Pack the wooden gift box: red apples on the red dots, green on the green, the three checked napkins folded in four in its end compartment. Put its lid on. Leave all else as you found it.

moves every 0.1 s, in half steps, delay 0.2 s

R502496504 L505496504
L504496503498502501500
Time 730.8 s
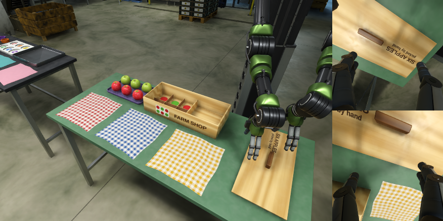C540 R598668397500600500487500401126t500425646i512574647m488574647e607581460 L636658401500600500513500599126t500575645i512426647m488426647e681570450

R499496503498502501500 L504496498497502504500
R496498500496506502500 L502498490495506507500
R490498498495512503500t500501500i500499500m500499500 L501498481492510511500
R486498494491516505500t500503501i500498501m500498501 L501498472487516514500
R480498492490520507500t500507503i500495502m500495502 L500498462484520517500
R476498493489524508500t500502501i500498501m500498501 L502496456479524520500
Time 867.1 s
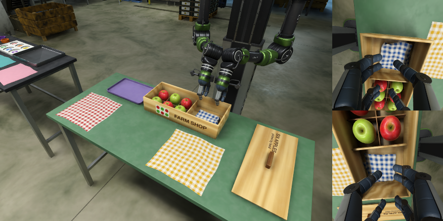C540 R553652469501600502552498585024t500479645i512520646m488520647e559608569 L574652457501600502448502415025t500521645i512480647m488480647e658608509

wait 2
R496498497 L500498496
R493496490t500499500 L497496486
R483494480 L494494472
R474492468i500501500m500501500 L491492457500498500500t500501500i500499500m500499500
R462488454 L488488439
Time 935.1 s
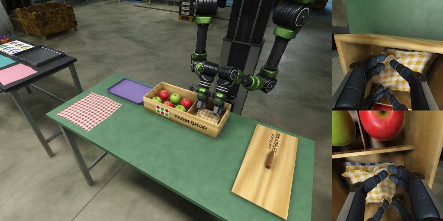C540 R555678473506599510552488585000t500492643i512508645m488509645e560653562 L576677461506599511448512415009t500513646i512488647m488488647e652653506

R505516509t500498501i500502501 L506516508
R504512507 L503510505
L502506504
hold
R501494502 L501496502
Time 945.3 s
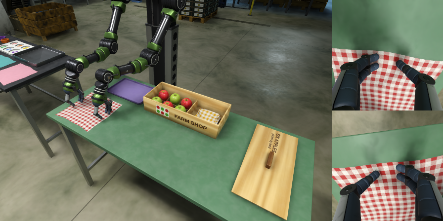C540 R359687498501600501554498584036t500473645i512527647m488527647e399632593 L411687468501600502451502413037t500527646i512473647m488473647e477633548

Rt500510497i500491498m500491498 Lt500491498i500507498m500507498
Rt500518494i500486496m500486496 L501506502t500484495i500513497m500512497
Rt500521492i500483495m500483495 Lt500478492i500517495m500517495
R502504504502500499500t500517494i500486496m500486496 Lt500481492i500515495m500516495
Rt500509497i500490498m500490498 Lt500489496i500511497m500511497
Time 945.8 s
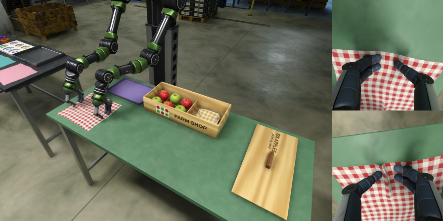C540 R359688498501600501554498584019t500483642i512519644m488519645e399632593 L411688468501600502451502413022t500519643i512480645m488480645e476633548

Rt500503500i500495500m500496500 Lt500497501i500505500m500504500
Rt500500501i500498501m500500501 Lt500501503i500501501m500500501
Rt500498503i500501502m500502502 L501500502502500499500t500503503i500500501m500499501
R501502502502500499500t500497503i500502502m500503502 Lt500504503i500499502m500499502
R501502502t500496503i500503502m500503502 Lt500504502i500498502m500498502
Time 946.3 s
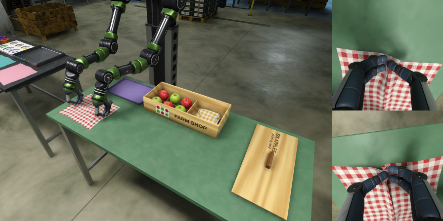C540 R359688498502600502554498584000t500492640i512509643m488509643e399632593 L411688468501600502451503413000t500507640i512491643m488490643e477633548

Ri500503502m500503502 Lt500504503i500497502m500498502
Rt500496503i500503502
Rm500503502 Lt500503502
Rt500496502
hold
Lt500504502
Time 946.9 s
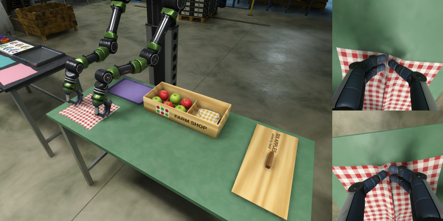C540 R359687498502600502554497584004t500490643i512512645m488512645e399631592 L411688468502600503451503413005t500510644i512489645m488488646e476632547

Rt500496502i500502501 L504504503500500500500m500499501
R502506504500500500500t500493502i500504501m500504501 Lt500507502i500496501m500496501
Rt500490502i500507501m500507501 Lt500509502i500493501m500493501
Rt500487502i500511501m500511501 L501504502500500500500t500512502i500490501m500490501
Ri500509501m500509501 L501504502i500493500m500493500
R501504502500500500500t500485502i500511501m500512501 Lt500513501i500492500m500491500
Rt500484502i500510501m500511501 L501504502500500500500t500512501i500495500m500495500
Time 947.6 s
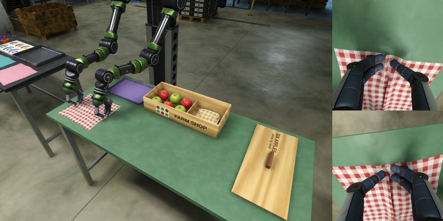C540 R359687498502600502554497584013t500486644i512516646m488516646e399632592 L411687468501600502451503413016t500516645i512483646m488483647e476633547

Rt500483502i500511501m500511501 Lt500513501i500495500m500495500
R501506502500500500500t500484501i500509500m500507500 Lt500513501i500495500m500496500
R502506504t500487501i500504500m500502500 L501504502500500500500t500511500
Rt500491501
Rt500506500i500495499m500495499 Lm500499500
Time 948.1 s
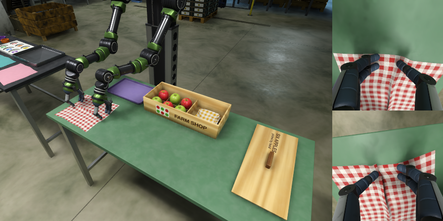C540 R359687498501600501554498584043t500470645i512530647m488530647e399632593 L411687468501600502451502413039t500530645i512474647m488474647e477633548

Rt500517497i500488498m500489498 Lt500499500i500503499m500503499
Rt500526493i500482496m500483496 Lt500488498i500509498m500509498
R502504504t500522493i500484496m500485496 Lt500479495i500515496m500515496
Rt500510498i500491498m500491498 Lt500479494i500515496m500515495
Rt500500502i500498501m500498501 Lt500505503i500492502m500491502
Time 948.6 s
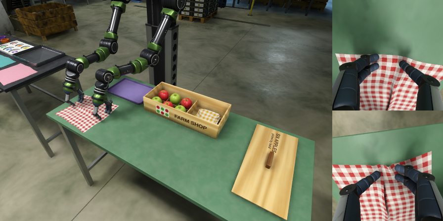C540 R359688498501600501554498584023t500480642i512521644m488520645e399632593 L411687468501600501451502413041t500533644i512475646m488475646e477633548

Rt500495504i500502502m500501502
Rt500495504i500503503m500502503
Rt500496503m500502502 Lt500508502i500494501
Rt500497502m500502501 Lt500506501
Rm500501501 Lt500506501
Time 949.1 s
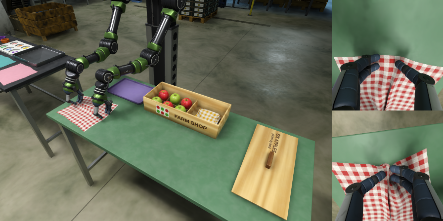C540 R359688498501600502554498584009t500487642i512514644m488513644e399632593 L411687468501600502451502413033t500525645i512475646m488475646e477633548

hold
Rt500497502i500501501m500501501
hold
R501502502 L503502501
R501498502t500498501 L503498501
R501494502t500497501m500501500 L501492502
R501486502t500493501i500506500m500506500 L501486502
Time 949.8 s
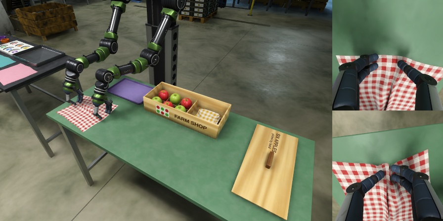C540 R359687498501600502554498584013t500485644i512515646m488515646e399632593 L411687468501600501451501413042t500531646i512472646m488472647e477633548

R501478502 L501478502t500500501
R501472502t500486500i500514500m500514500 L502472504t500498500
R502472504t500486500i500515500m500515500 L502472504t500497499
R501474502 L502476504
R501480502t500494500i500506500 L500480500
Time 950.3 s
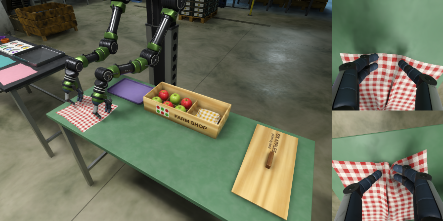C540 R359684498501600502554498584029t500476646i512523646m488522647e399632593 L411684468501600502451502413044t500532646i512472646m488472647e477633548

hold
hold
hold
R501502502t500499500i500502500m500501500
R501508502t500497500i500503500m500503500
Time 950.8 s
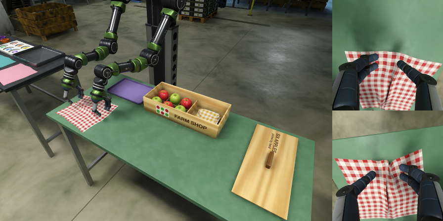C540 R359681498501600502554498584052t500465645i512534646m488534647e399632593 L411681468501600502451502413041t500530645i512472646m488472647e476633547

R501514502
R502518504498500501500t500497500i500503500m500503500
R502520504
R504518503
R503514501
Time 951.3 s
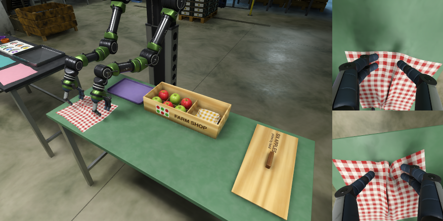C540 R359684498501600501554498584058t500462645i512537646m488537646e399632593 L411681468501600502451502413041t500530645i512472646m488472647e476633547

R501512502
R501510502
R501508502
hold
Rt500497500i500503500m500503500
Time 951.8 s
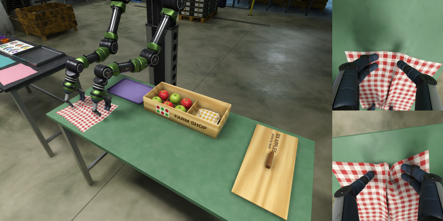C540 R359687498501600501554498584059t500461645i512538646m488538646e399632593 L411681468501600502451502413041t500530645i512472646m488472647e476633548

R502502504t500496500
R502502504t500494500i500504500m500504500 L501498502
R503502505t500494500i500503500m500503500
Rt500493500i500504500m500504500
R504502507t500493500i500504500m500504500
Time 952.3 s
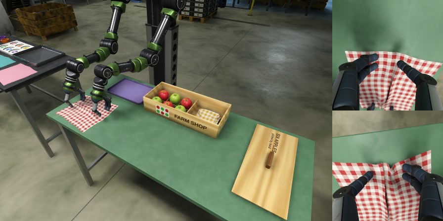C540 R359687498501600501554499584066t500458645i512541646m488541646e400633594 L411681468501600502451502413041t500530645i512472646m488472647e476633547

Rt500493500i500505500m500504500
Rt500494500i500506500m500504500
R503502505t500494500i500508500m500505500
Rt500495500i500508500m500506500
R504500507t500494500i500508500m500508500
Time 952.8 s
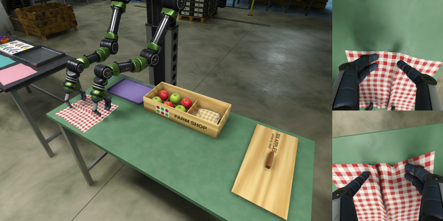C540 R360687499501600501554499584081t500448645i512547646m488546646e400633594 L411681468501600502451502413041t500530645i512472646m488472647e476633548

Ri500506500m500507500
R505500504t500495500i500506500m500508500
R505500504i500501500m500503500
Rt500496500i500501500m500502500
R503500505t500497500
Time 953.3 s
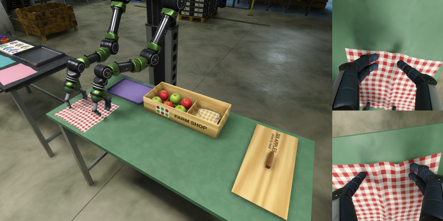C540 R360687499501600501554499584098t500441645i512557646m488556647e400634595 L411681468501600502451502413041t500530645i512472646m488472647e476633548

R503500505500500500500t500496500i500503500m500503500
hold
Rt500495500i500504500m500505500
R502500504
R503500505t500495500i500505500m500505500
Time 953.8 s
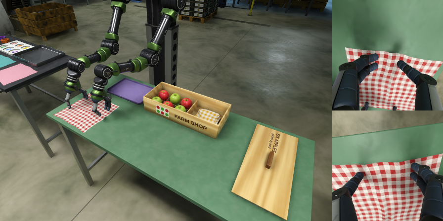C540 R360687500501600501554499584106t500436645i512559647m488559647e401634596 L411681468501600502451502413041t500530645i512472646m488472647e476633548

R503500505t500497500
R503500505t500496500i500505500m500504500
hold
R502500504t500496500i500504500m500504500
R502500504t500498500i500503500
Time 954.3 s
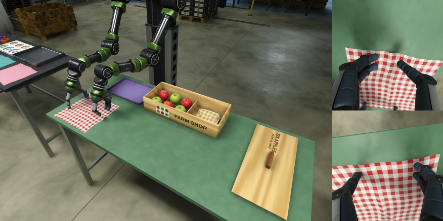C540 R361687501501600501554499584119t500429645i512566647m488565647e401635596 L411681468501600502451502413041t500530645i512472646m488472647e476633548

R503500505500500500500
Rt500501500
hold
Rt500502501
Rt500503501
